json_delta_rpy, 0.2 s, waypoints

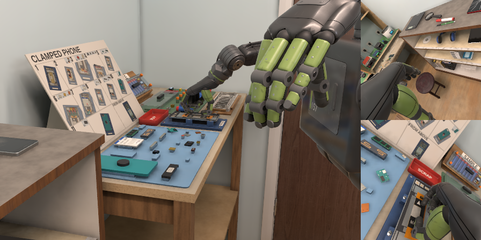R 333 -439 30, 1 2 -100, 92 -40 0, 14, tips 17 26 106, 17 68 108, 6 43 74, -10 40 66, -21 39 60. L 295 369 277, 0 1 -100, -83 -55 -1, 96, tips 15 12 123, 21 -106 124, 4 -106 125, -13 -107 122, -28 -104 102. Base. Camera 439 792 388, -4 -96 -29, -100 4 1

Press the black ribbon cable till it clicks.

{"right": {"position": {"x": 0.2, "y": -0.6, "z": -0.9}, "thumb": {"thumb_x": -0.1, "thumb_y": 0.0, "thumb_z": -0.1}, "index": {"index_x": -0.4, "index_y": -0.2, "index_z": -0.1}, "middle": {"middle_x": -0.3, "middle_y": 0.2, "middle_z": -0.6}, "ring": {"ring_x": -0.1, "ring_y": -0.1, "ring_z": 0.0}, "little": {"little_x": 0.4, "little_y": 0.1, "little_z": 0.0}}, "left": {"position": {"x": -0.1, "y": 0.0, "z": 0.0}}}
